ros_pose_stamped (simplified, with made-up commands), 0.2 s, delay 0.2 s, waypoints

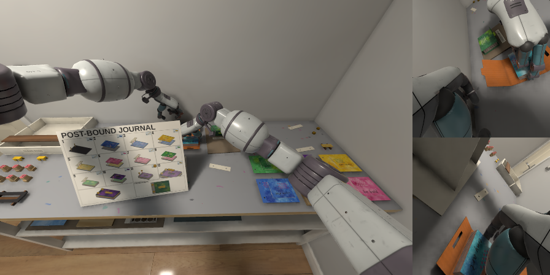R 783 153 21, 30 5 -95, -12 99 1, 60, tips 22 -1 153, 21 105 155, 9 55 79. L 891 288 87, 9 19 -98, -37 92 14, 33, tips 24 -21 138, 24 -95 139, 8 -54 93. Base. Head 5 43. Camera 220 8 571, 73 6 -68, 9 -100 0
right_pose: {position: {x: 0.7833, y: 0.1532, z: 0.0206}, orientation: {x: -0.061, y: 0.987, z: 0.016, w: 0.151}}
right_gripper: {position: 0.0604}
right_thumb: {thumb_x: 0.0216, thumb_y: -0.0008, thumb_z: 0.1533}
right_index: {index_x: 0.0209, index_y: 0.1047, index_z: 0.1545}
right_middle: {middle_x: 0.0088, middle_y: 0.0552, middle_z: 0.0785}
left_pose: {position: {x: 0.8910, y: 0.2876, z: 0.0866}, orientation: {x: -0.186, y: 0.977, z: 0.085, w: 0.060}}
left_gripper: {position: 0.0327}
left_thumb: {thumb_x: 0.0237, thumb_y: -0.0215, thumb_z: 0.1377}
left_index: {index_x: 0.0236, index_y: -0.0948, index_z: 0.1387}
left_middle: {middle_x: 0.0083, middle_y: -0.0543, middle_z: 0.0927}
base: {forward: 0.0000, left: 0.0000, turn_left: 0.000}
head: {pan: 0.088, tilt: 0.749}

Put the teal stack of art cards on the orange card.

right_pose: {position: {x: 0.7841, y: 0.1525, z: 0.0270}, orientation: {x: -0.063, y: 0.986, z: 0.016, w: 0.152}}
right_gripper: {position: 0.0636}
right_thumb: {thumb_x: 0.0215, thumb_y: -0.0038, thumb_z: 0.1532}
right_index: {index_x: 0.0214, index_y: 0.1073, index_z: 0.1545}
right_middle: {middle_x: 0.0088, middle_y: 0.0552, middle_z: 0.0784}
left_pose: {position: {x: 0.9265, y: 0.2349, z: 0.0582}, orientation: {x: -0.155, y: 0.982, z: 0.085, w: 0.071}}
left_gripper: {position: 0.0337}
left_thumb: {thumb_x: 0.0238, thumb_y: -0.0210, thumb_z: 0.1370}
left_index: {index_x: 0.0235, index_y: -0.0948, index_z: 0.1384}
left_middle: {middle_x: 0.0083, middle_y: -0.0543, middle_z: 0.0926}
base: {forward: 0.0002, left: 0.0004, turn_left: -0.001}
head: {pan: 0.088, tilt: 0.746}
